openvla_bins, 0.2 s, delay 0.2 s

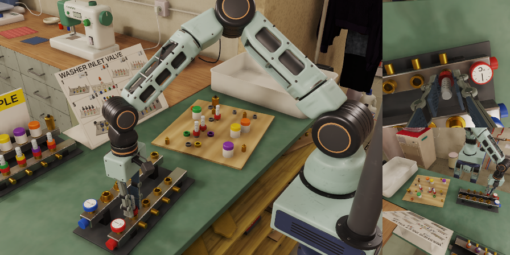R -157 209 973, 2 86 51, -45 47 -76, 24. Base. Camera 765, -1 -85 -52

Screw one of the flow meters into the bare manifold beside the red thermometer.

128 128 128 129 198 171 0 128 128 128
